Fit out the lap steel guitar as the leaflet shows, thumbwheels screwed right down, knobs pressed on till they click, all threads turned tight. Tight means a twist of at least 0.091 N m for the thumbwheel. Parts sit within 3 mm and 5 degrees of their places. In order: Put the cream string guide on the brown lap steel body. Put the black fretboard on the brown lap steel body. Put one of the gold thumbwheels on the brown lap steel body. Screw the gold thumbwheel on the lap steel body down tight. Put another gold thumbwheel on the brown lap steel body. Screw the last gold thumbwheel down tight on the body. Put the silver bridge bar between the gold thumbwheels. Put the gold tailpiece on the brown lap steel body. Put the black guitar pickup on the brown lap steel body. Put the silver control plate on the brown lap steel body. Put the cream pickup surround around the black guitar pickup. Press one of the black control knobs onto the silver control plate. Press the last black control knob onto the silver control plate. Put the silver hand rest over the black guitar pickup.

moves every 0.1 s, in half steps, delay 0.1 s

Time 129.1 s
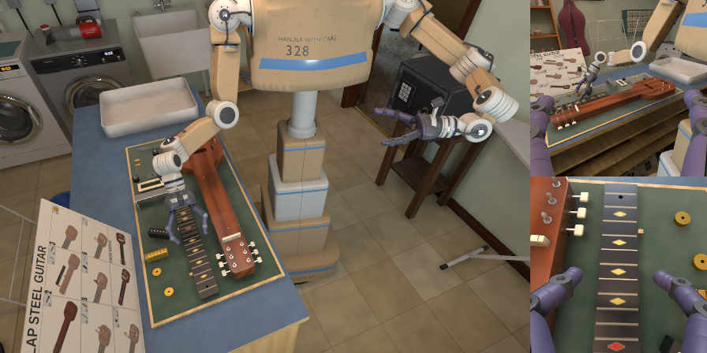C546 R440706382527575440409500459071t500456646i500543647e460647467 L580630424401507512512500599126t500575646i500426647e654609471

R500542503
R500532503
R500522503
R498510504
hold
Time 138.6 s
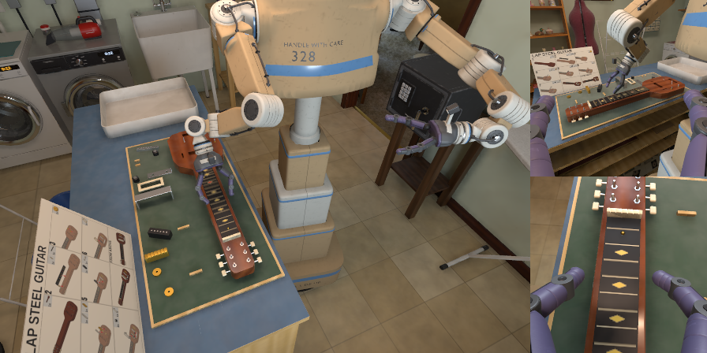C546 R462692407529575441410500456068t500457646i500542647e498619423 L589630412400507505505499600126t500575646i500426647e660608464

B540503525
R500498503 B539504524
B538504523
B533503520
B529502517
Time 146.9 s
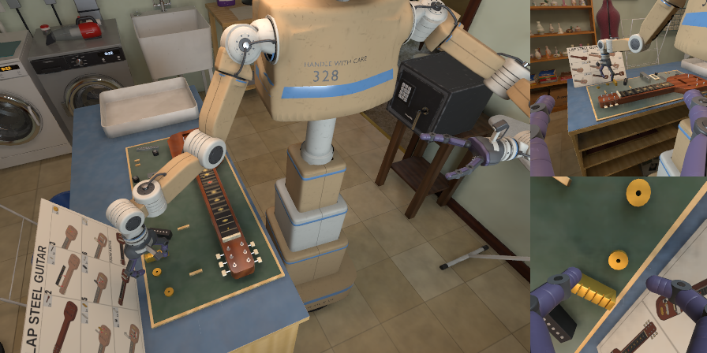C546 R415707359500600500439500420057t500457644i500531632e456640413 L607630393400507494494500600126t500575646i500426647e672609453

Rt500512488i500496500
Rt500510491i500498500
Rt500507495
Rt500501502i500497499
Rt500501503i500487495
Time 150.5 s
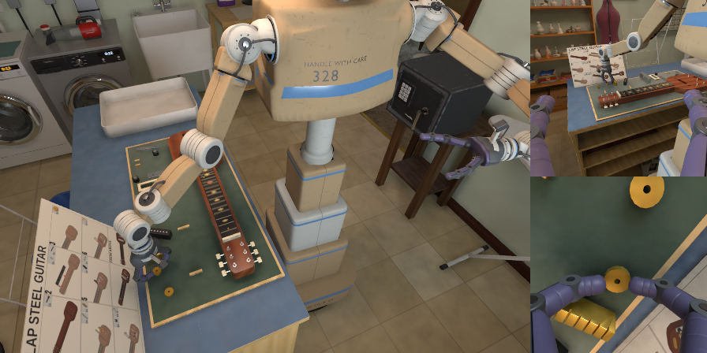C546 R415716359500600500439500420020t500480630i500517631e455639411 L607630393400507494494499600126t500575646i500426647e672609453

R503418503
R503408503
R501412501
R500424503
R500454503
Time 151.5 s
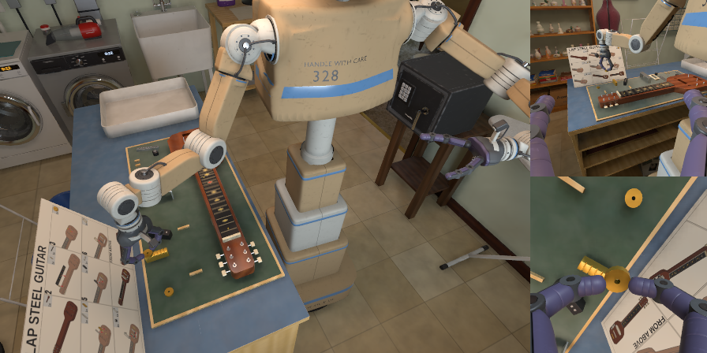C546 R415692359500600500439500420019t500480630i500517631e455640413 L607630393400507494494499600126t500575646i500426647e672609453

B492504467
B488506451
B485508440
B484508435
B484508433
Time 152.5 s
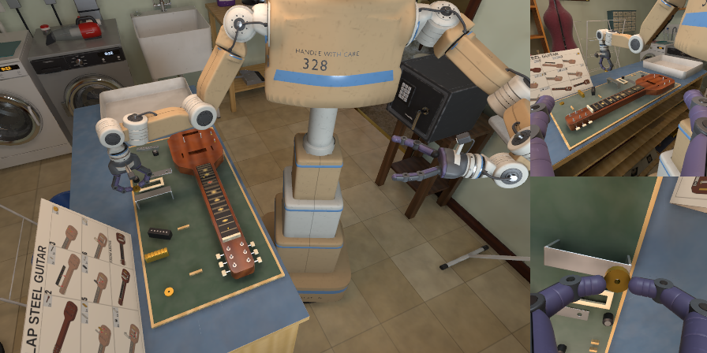C546 R387692424500600500416500446019t500480630i500517631e444640462 L580630391404507529529500596126t500575646i500426647e660608424

R501496501
hold
hold
hold
hold
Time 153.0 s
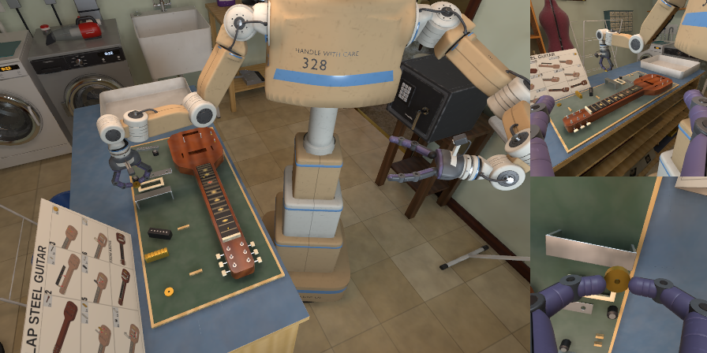C546 R387692425500600500416500446019t500480630i500517631e444640462 L579630391405507529529499596126t500575646i500426647e660609424

hold
R503496506500498500500
R510496529500488500500
R517498553500478500500
R520498566500470500500
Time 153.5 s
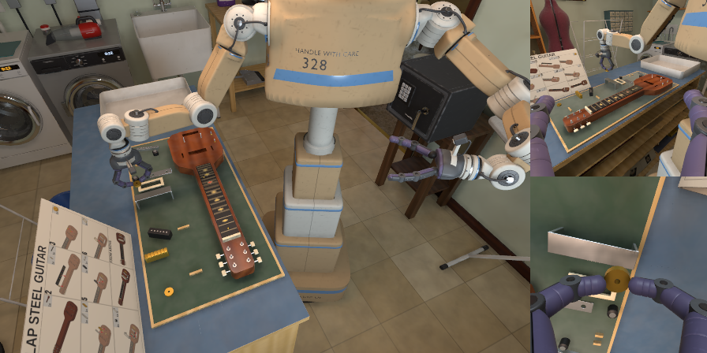C546 R388692429500600500419500441019t500480630i500517631e447643465 L579630391405507529529499596126t500575646i500426647e661609424

R523498569500464500500
R522498564500462500500
R521498560501462499500
R518498557501464499500
R516498556501464499500
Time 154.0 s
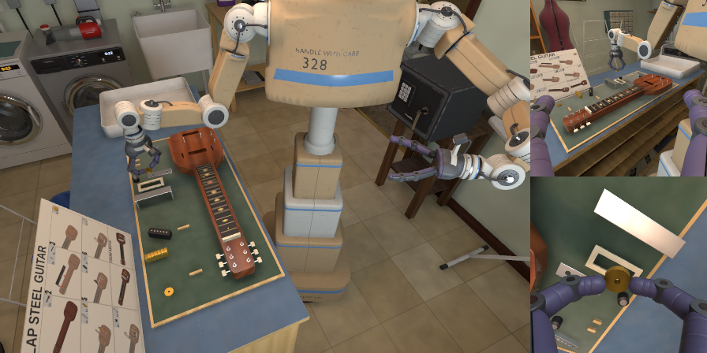C546 R393692445500600500443500418019t500480630i500517631e455649472 L579630391405507529529500596126t500575646i500426647e660609424

R518498554501462499500
R517498553500462500500
R517498550500464500500
R515498549501464499500
R515500549501464499500
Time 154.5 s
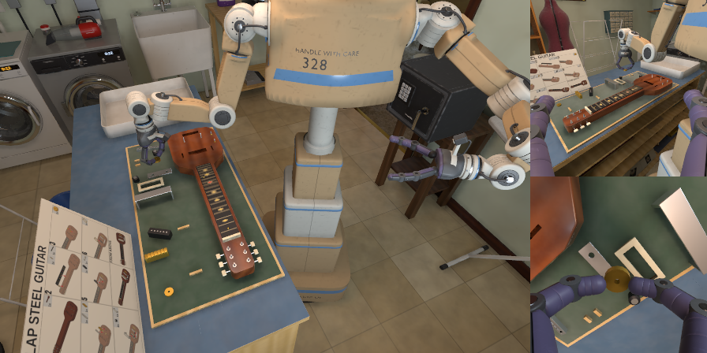C546 R397692459500600499474499403019t500480630i500517631e461651474 L579630391405507529529500596126t500575646i500426647e660609424

R515498549500464500500
R517498550500462500500
R517498550503462500500
R515498551503462500500
R515498551500464500500
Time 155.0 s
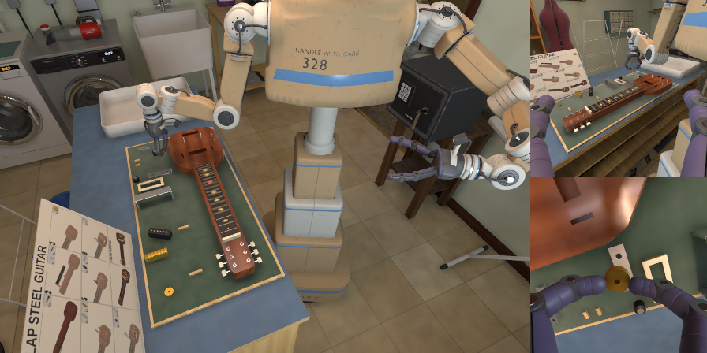C546 R401692472500600500509500400019t500480630i500517631e466652475 L579630391405507529529500596126t500575646i500426647e660609424

R515498551500464500500
R517498553501464499500
R518498557501462499500
R518498557500462500500
R519500562500462500500
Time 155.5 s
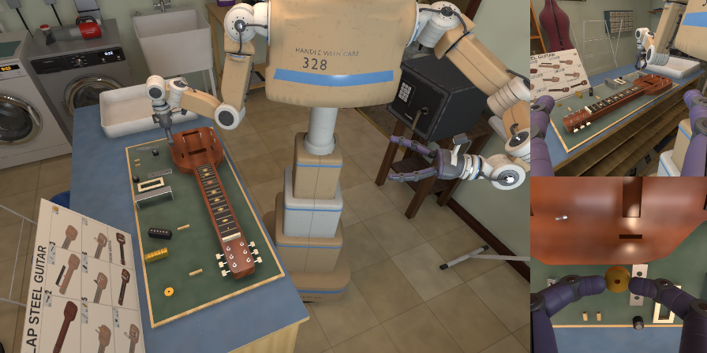C546 R405693486500600499542499409019t500480630i500517631e467652474 L579630391405507529529500596126t500575646i500426647e660609424

R520502566503464500500
R520508569503466500500
R520518563501470499500
R513528543500482500500
R506530521
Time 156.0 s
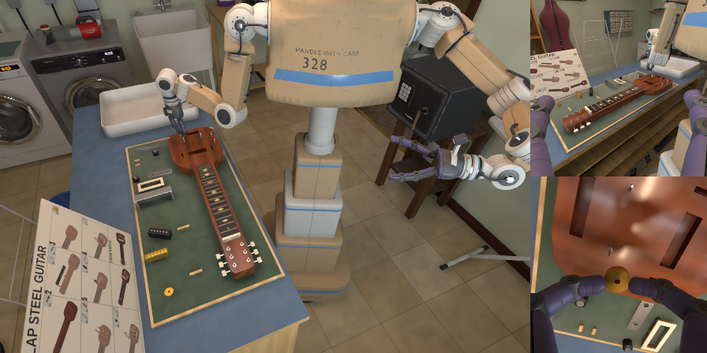C546 R410696502500600499567499426019t500480630i500517631e468653476 L579630391405507529529500596126t500575646i500426647e660609424

R503520509
hold
hold
hold
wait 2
R500500503500498500500
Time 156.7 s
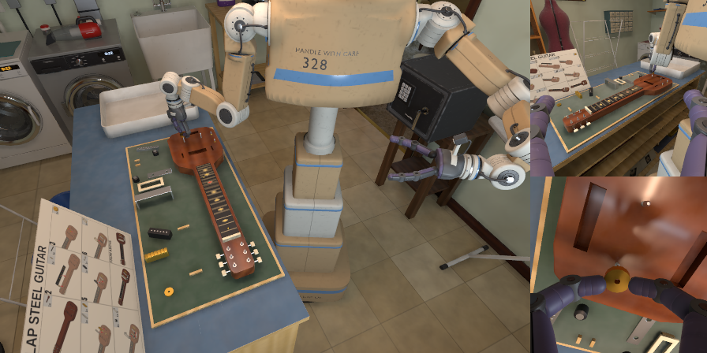C546 R410700504500600500567500426019t500480630i500517631e469653478 L579630391405507529529500596126t500575646i500426647e660609424

hold
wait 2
R499498501
R499502501
R499504501
R501504501
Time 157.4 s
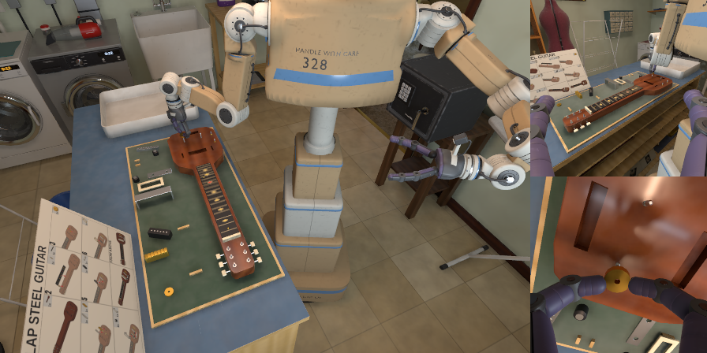C546 R410701504500600500568500427019t500480630i500517631e469653478 L579630391405507529529500596126t500575646i500426647e660609424

R501504501
R501504501
R501502501
R501502501
R501504501
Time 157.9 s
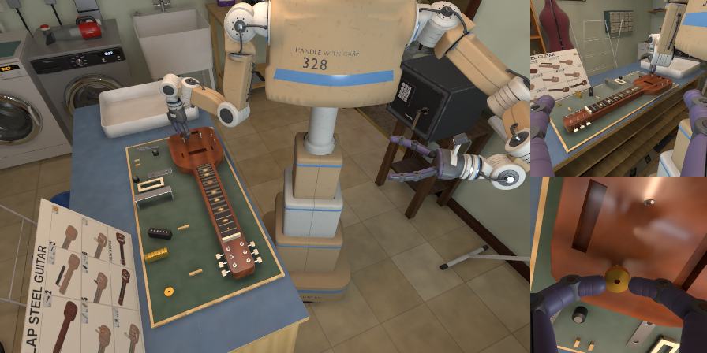C546 R410702504500600500568500427019t500480630i500517631e470653479 L579630391405507529529500596126t500575646i500426647e660609424

R500504503
R500504503
R500506503
R501508501
R501508501
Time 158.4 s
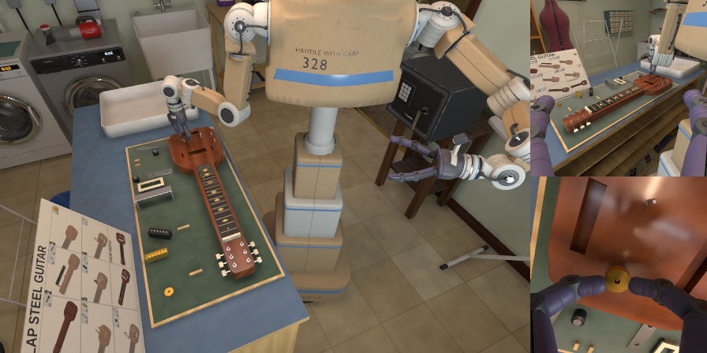C546 R410704504500600500568500427019t500480630i500517631e470654480 L579630391405507529529500596126t500575646i500426647e660609424

R500506503
R500506503
R501506501
R501506501
R500508503
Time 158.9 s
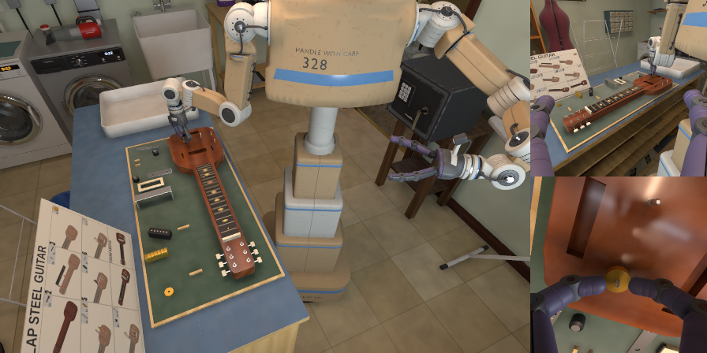C546 R410706504500600500568500427019t500480630i500517631e471654481 L579630391405507529529500596126t500575646i500426647e660608424

R500508503
R501506501
R500498503t500505498i500490495
hold
R500498503
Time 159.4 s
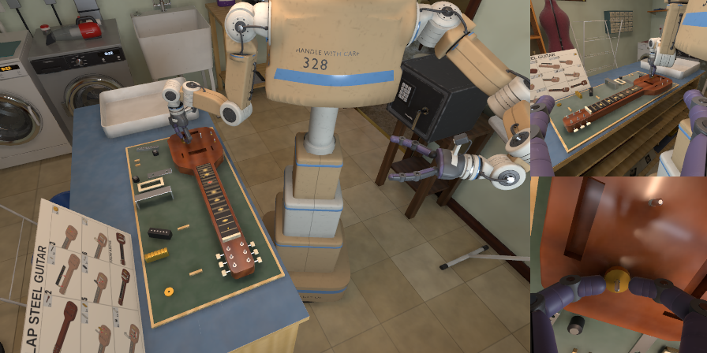C546 R410707504500600500568500427020t500480630i500517631e471654481 L580630391405507529529500596126t500575646i500426647e660609424

hold
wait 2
R500502503
R498506504500502500500
R498506504
hold
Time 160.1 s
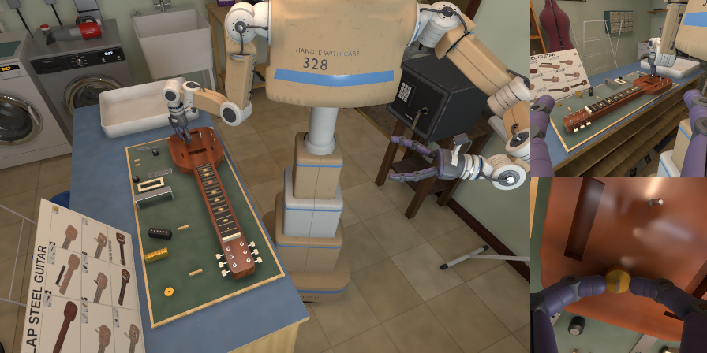C546 R410708504500600500568500426020t500481630i500517630e471654482 L580630391405507529529500596126t500575646i500426647e660609424

hold
R497500503
hold
hold
hold
R499498501
hold
hold
hold
R500498503
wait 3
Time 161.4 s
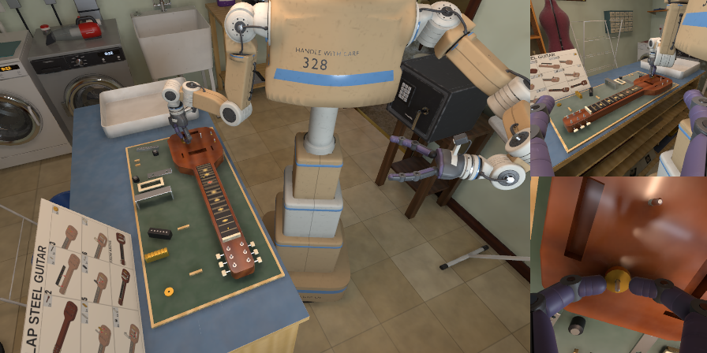C546 R410707504500600500568500426020t500481630i500517631e471654481 L579630391405507529529500596126t500575646i500426647e660608424

hold
R500502503500546500500
R498506504500592500500t500506497i500489494
R498506504500610500500
R498506504500612500500
R498504504500614500500
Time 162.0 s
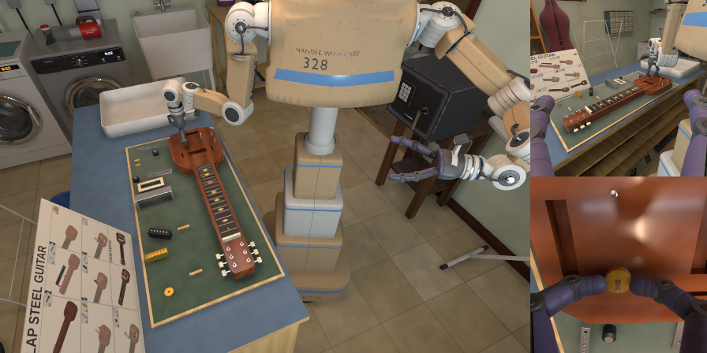C546 R410708504500600500511500401020t500481630i500517630e474654484 L580630391405507529529500596126t500575646i500426647e660609424

R500504503500614500500
R500504503500616500500
R500504503500614500500
R501504504500612500500
R501504504499612501500
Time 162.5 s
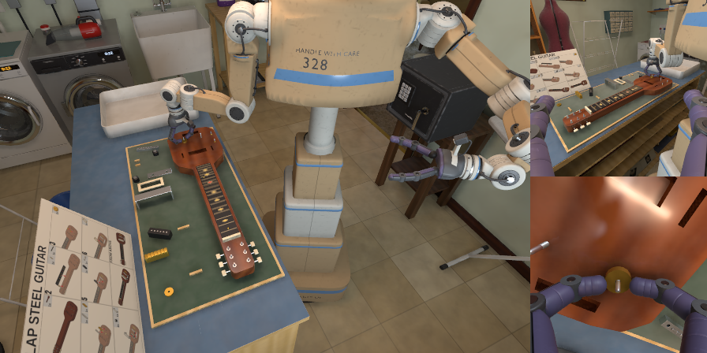C546 R410708504500600500420500441020t500481630i500518630e475654488 L580630391405507529529500596126t500575646i500426647e660609424

R501504504499612501500
R501504504499614499500
R501504504499616499500
R501504504500614500500
R501504501500614500500
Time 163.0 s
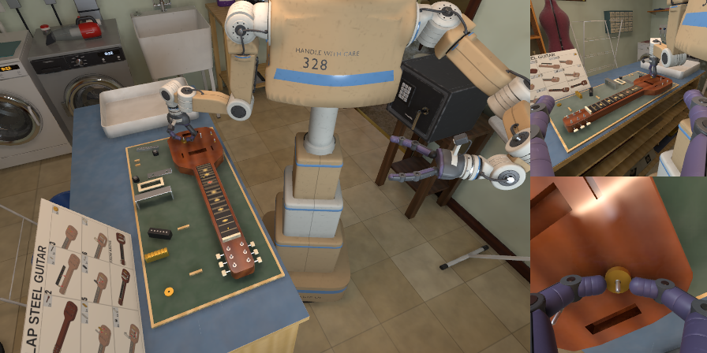C546 R410708504500600500408500538020t500481630i500517630e475654492 L580630391405507529529500596126t500575646i500426647e660609424

R501504501500616500500
R501504501500614500500
R501504501500612500500
R501504501500612500500
R501504501500614500500
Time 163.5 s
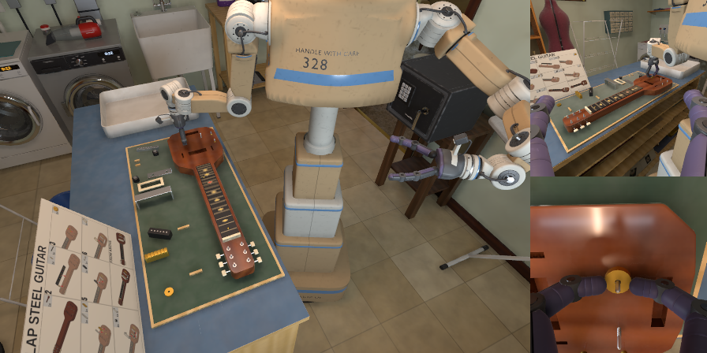C546 R410708504499600500486500599020t500481630i500517630e472653497 L580630391405507529529500596126t500575646i500426647e660608424

R501504501500616500500
R501504501499606499500t500504499i500491497
R500504500499568499500t500501500i500497499
R500504500500518500500t500499500i500501500
R500504500500458500500t500497500i500503500
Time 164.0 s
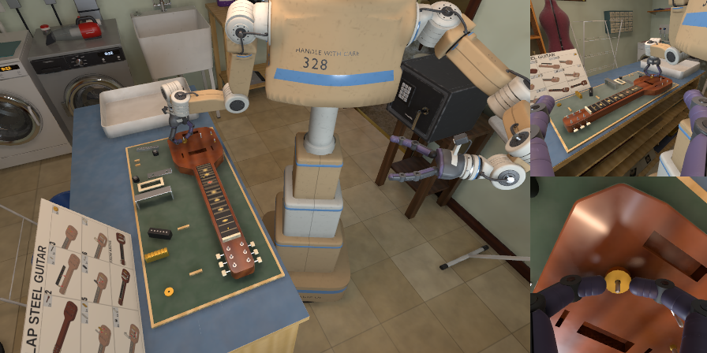C546 R410708504500600500562500578020t500481630i500517630e470652500 L580630391405507529529500596126t500575646i500426647e660608424

R500502500500412500500t500494500i500505500
R501500501500392500500i500507501
R500500503500388500500i500505501
R500498503500390500500
R501498501500388500500
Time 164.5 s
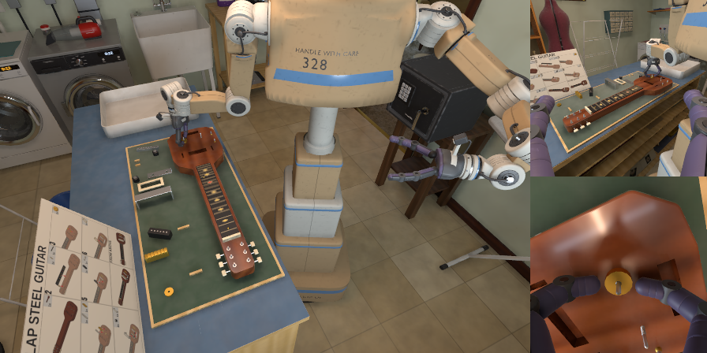C546 R410709504500600500484500599032t500475630i500524631e473654495 L579630391405507529529500596126t500575646i500426647e660608424

R501498501500388500500
R501498501500390500500
R500498503500390500500
R500500503500388500500
R500500503500386500500
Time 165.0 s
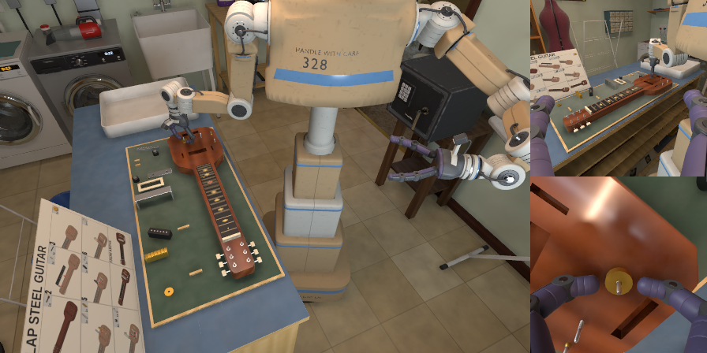C546 R410708504500600500407500537033t500475630i500525631e475654491 L579630391405507529529500596126t500575646i500426647e660608424

R501498501499386499500
R501498501499388499500
R499498501500388500500
R500498503500388500500
R500498503500388500500
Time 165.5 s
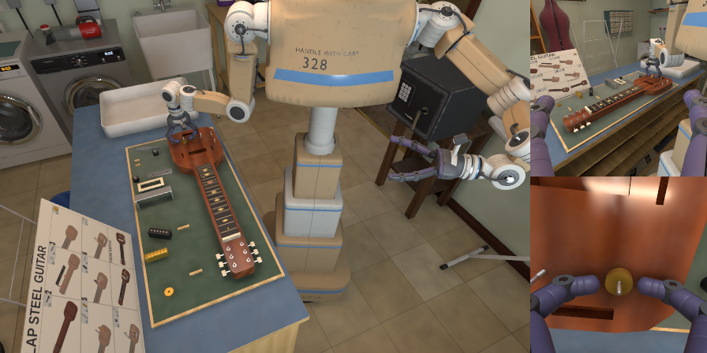C546 R410709504500600500422500438033t500475630i500525631e475654487 L579630391405507529529500596126t500575646i500426647e660608424

R501498501500390500500
R501498501499390499500
R501498501499388499500
R500498503500388500500t500506501i500494500
R499498501500388500500i500489500
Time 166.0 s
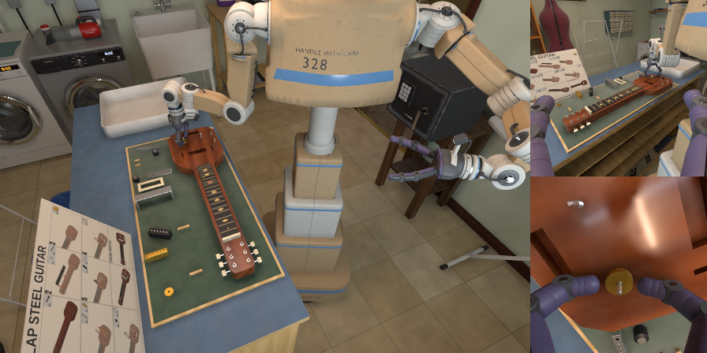C546 R410709504500600500514500401033t500475630i500524631e473654483 L579630391405507529529500596126t500575646i500426647e660608424

R500498503500396500500t500505500i500495500
R501498501500436500500i500495500
Rt500502500i500500499
Rt500498500i500497499
R500498503499500499500t500500498i500494497
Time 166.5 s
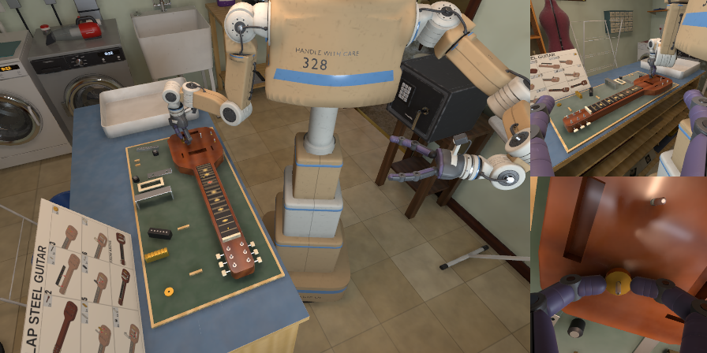C546 R410709504500600501568500426021t500481630i500518631e471654482 L579630391405507529529500596126t500575646i500426647e660609424

Rt500502497i500490495
Rt500503498i500492496
R498498504501508501500t500501500
R498498504501548501500t500504499i500491496
R498498504500588500500i500490496
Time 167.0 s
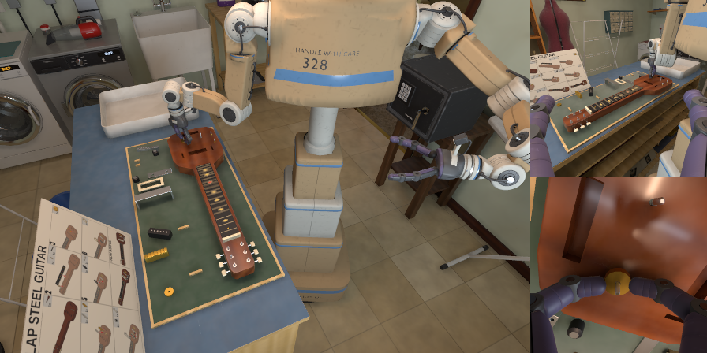C546 R410709504500600501564500423019t500481629i500517630e472654482 L579630391405507529529500596126t500575646i500426647e660609424

R498498504499610501500t500504499
R498500504499612501500
R498500504500614500500i500489495
R498500504500616500500
R498500504500614500500
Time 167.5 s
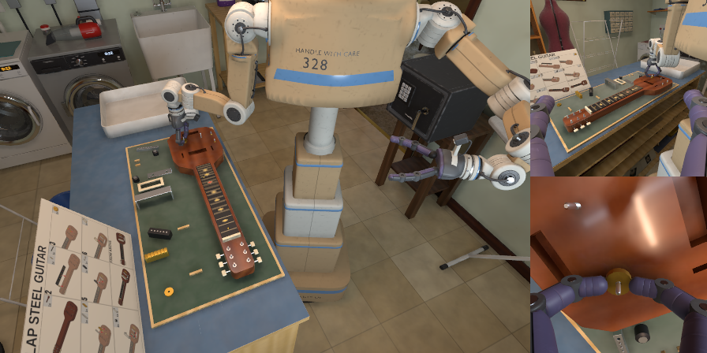C546 R410708504500600500471500404018t500482629i500517631e474654485 L580630391405507529529500596126t500575646i500426647e660609424

R498500504500616500500
R500500503500614500500
R501500504500612500500
R501500504500616500500
R501500504500614500500
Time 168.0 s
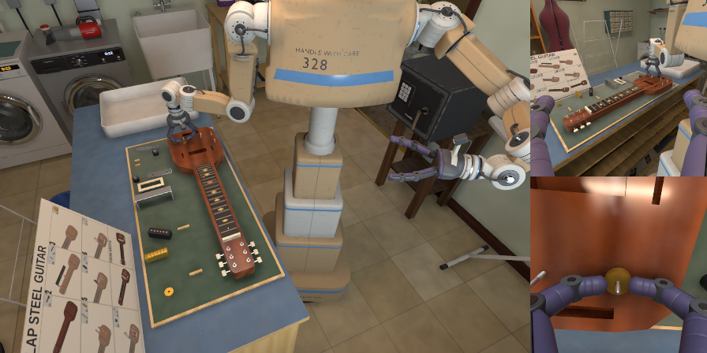C546 R410708504500600500403500477018t500482629i500517631e475654489 L579630391405507529529500596126t500575646i500426647e660609424

R501500504500614500500
R501500504499612501500
R503500503500614500500
R503500503500616500500
R501500501500614500500
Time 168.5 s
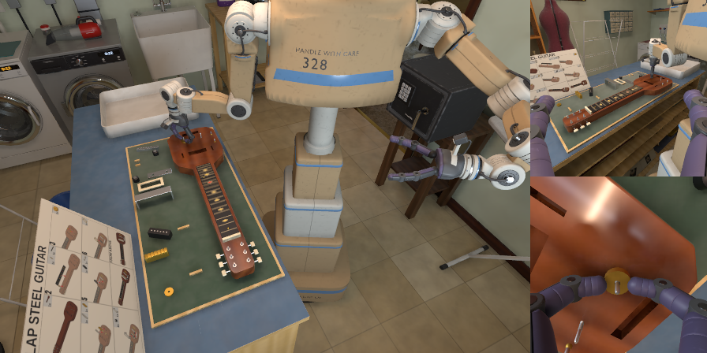C546 R410708504500600500432500573018t500481629i500516631e474654494 L579630391405507529529500596126t500575646i500426647e660609424

R501500501500612500500
R503500500500612500500
R501500501500612500500
R500500500500610500500
R500500500500604500500t500503499i500493497
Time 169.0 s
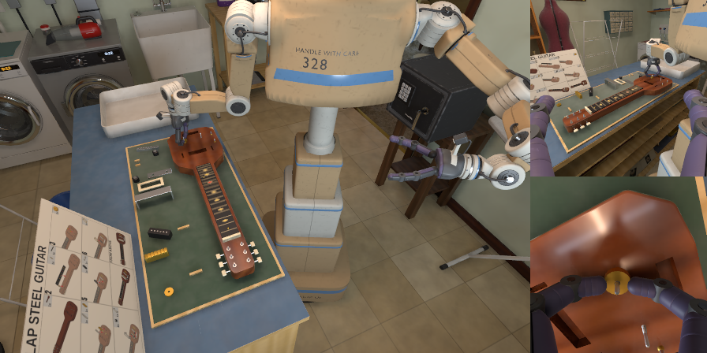C546 R410708504500600500528500596018t500481629i500516631e471653498 L579630391405507529529500596126t500575646i500426647e660608424

R500500500500566500500t500501500i500497499
R500502500500516500500t500499500i500501500
R500502500500456500500t500496500i500503500
R500500500500412500500t500494501i500505500
R499500501500390500500t500494500i500509500
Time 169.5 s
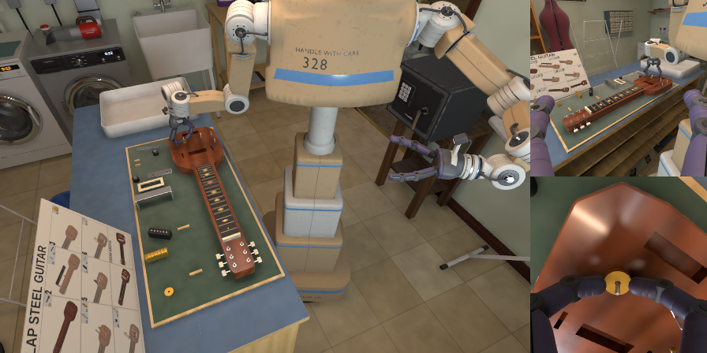C546 R410709504500600500545500589023t500479629i500518631e471653498 L579630391405507529529500596126t500575646i500426647e660608424

R500498503500386500500t500497501i500508500
R500498503500388500500t500499500i500505500
R500498503500390500500i500501500
R501498501500388500500i500499500
R501498501500388500500
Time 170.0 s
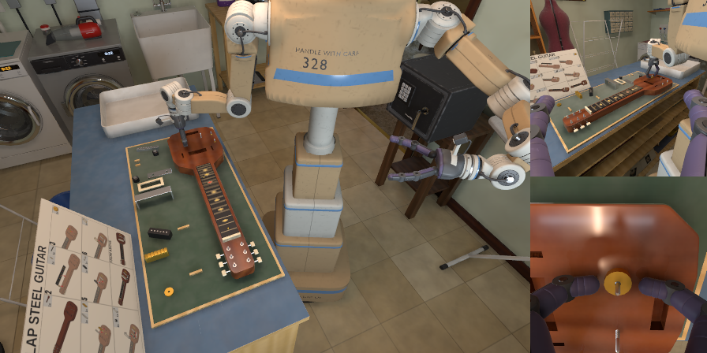C546 R410709504500600500445500584035t500475630i500526631e474654493 L579630391405507529529500596126t500575646i500426647e660608424

R500498503500390500500i500499500
R500498503500386500500
R500498503500388500500
R501498501500388500500
R501498501499390499500
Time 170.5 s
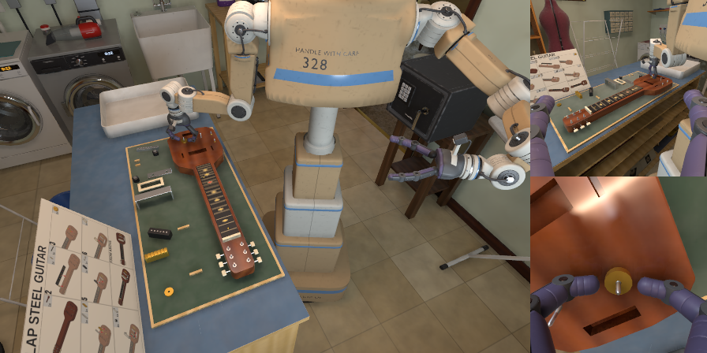C546 R410709504500600500400500494034t500475630i500525631e476654489 L579630391405507529529500596126t500575646i500426647e660608424

R500498503499390499500
R500498503500388500500
R500498503500390500500
R500498503500386500500
R500498500499390499500
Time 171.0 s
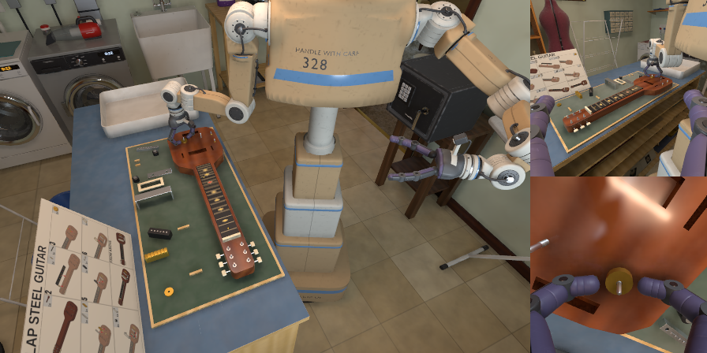C546 R410709504500600500454500411034t500475630i500525631e474654485 L579630391405507529529500596126t500575646i500426647e660608424

R501500501499390499500
R500500503500390500500t500505500i500494500
R500498503500390500500t500501500i500499499
R501498501500398500500t500502499i500496498
R501498501500434500500t500508500i500495500
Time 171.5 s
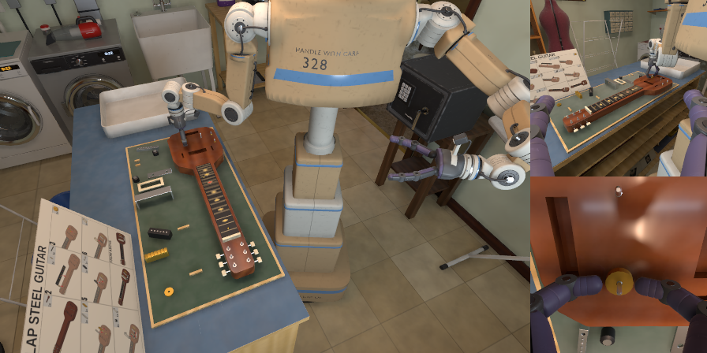C546 R410709504500600500552500415028t500477630i500522630e472654482 L579630391405507529529500596126t500575646i500426647e660609424

Ri500496501
Rt500502501i500496501
Rt500497500i500499500
R501498501500508500500t500499499i500495498
R500498503500546500500t500501498
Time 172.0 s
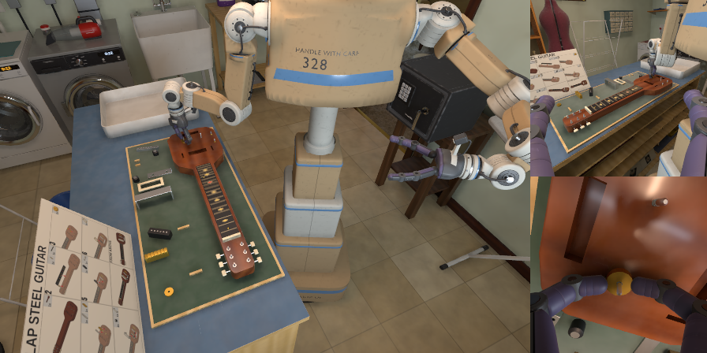C546 R410709504500600500567500426022t500480630i500519631e471654482 L579630391405507529529500596126t500575646i500426647e660608424

R500498503500588500500t500503499i500495498
R500498503500608500500i500495498
R500500503499612501500
R500500503499610501500i500494498
R500500503500612500500
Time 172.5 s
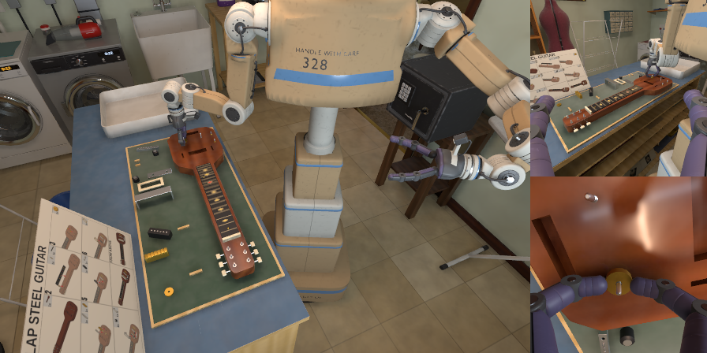C546 R410709504500600500490500401020t500482629i500518630e474654484 L579630391405507529529500596126t500575646i500426647e660609424

R500500503500612500500
R500500503500612500500
R500500503500610500500
R500500503500612500500
R500500503500612500500
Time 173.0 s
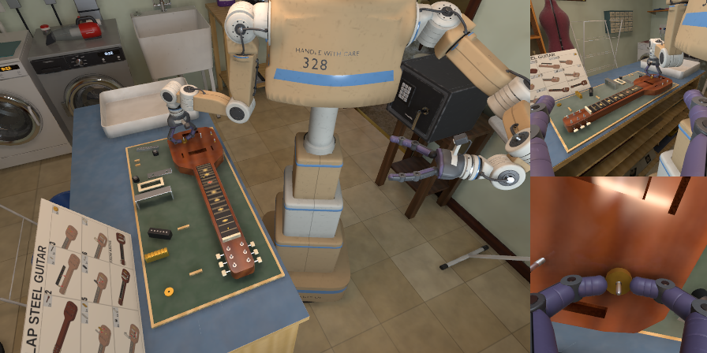C546 R410709504500600500409500458020t500481629i500518631e475654488 L579630391405507529529500596126t500575646i500426647e660609424

R500500503499614501500
R500500503499614501500
R501500504500610500500
R501500504500610500500
R500500503500612500500
